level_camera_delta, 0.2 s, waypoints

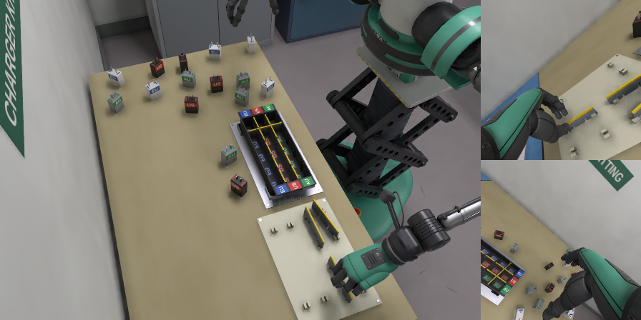R 40 618 923, 0 100 0, -92 0 -40, 96, tips 15 -12 123, 21 106 124, 4 106 125, -13 107 122, -28 104 102. L 240 881 324, -8 100 -3, 95 9 32, 13, tips 15 -33 125, 24 -61 126, 6 -61 125, -10 -40 66, -22 -39 59. Base. Camera 1751, 0 80 59, 100 0 0

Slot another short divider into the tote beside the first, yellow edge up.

R500500500 L496512512500499500499t500500500i500500500m500500500r500500500l500500500
